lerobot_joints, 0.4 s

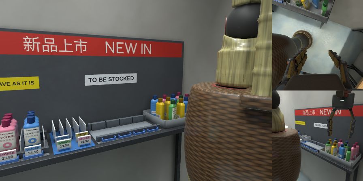R joints 83 -8 39 110 -1 40 -79, 75 -413 307, -1 0 -100, -7 -100 0, 86. Torso joints 417. Base. Camera -35 662 368, 58 -80 -16, -81 -59 0
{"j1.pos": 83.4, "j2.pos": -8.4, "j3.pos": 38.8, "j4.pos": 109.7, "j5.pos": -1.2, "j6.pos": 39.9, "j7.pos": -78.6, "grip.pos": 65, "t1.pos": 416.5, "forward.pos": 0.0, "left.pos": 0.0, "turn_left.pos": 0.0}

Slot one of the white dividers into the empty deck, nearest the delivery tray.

{"j1.pos": 70.5, "j2.pos": -12.0, "j3.pos": 41.0, "j4.pos": 115.5, "j5.pos": 0.0, "j6.pos": 35.9, "j7.pos": -64.1, "grip.pos": 21, "t1.pos": 416.5, "forward.pos": -0.2, "left.pos": -0.2, "turn_left.pos": 0.0}
